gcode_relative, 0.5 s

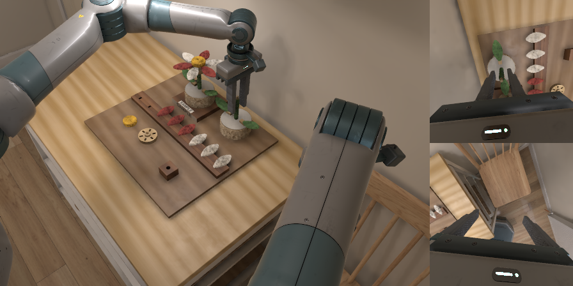R 681 29 278, 0 0 -100, 0 -100 0, 128. L 629 554 113, 0 0 -100, -81 -58 0, 34. Base. Camera 495 -268 862, 6 67 -74, 100 -8 0

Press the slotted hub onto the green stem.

T2 G91 G1 X-13.7 Y-0.3 Z66.1 A-0.1 B0.0 C-2.0 S34.4
